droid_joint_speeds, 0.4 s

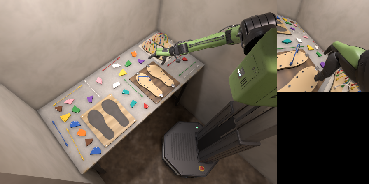R joints -26 43 91 -16 52, 398 -436 138, 30 -4 -95, 93 -23 30, 60, tips 15 -3 124, 15 100 125, 7 43 74, -10 40 66. Torso joints 922. Base. Camera 489 374 1105, 2 -49 -87, -100 -6 1

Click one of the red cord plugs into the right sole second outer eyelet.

[0.00, -0.02, -0.09, -0.14, 0.14, 0.67, 0.000, 0.028, -0.042, 0.000, -0.034, -0.038, 0.000, 0.000, 0.000, 0.000, 0.000, 0.000, 0.000, 0.000, 0.000, 0.000]
